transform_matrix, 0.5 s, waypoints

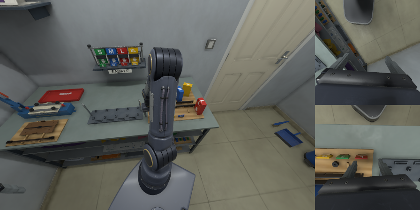R 261 -464 92, 2 -2 -100, 78 63 0, 64. L 409 175 302, 0 0 -100, 0 100 0, 110. Base. Head -63 49. Camera 7 -71 737, 29 -59 -75, -89 -45 0
right matrix: -0.630 0.777 0.020 0.261 0.776 0.630 -0.024 -0.464 -0.031 0.000 -1.000 0.092; gripper: 0.064
left matrix: -1.000 0.000 -0.002 0.409 0.000 1.000 0.000 0.175 0.002 0.000 -1.000 0.302; gripper: 0.110
base: 0.000 0.000 0.000
head: -1.106 0.854

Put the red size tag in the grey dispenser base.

right matrix: -0.545 0.839 0.018 0.243 0.838 0.545 -0.027 -0.499 -0.032 0.000 -0.999 0.059
left matrix: -1.000 0.000 -0.001 0.409 0.000 1.000 0.000 0.175 0.001 0.000 -1.000 0.302
head: -1.104 0.854
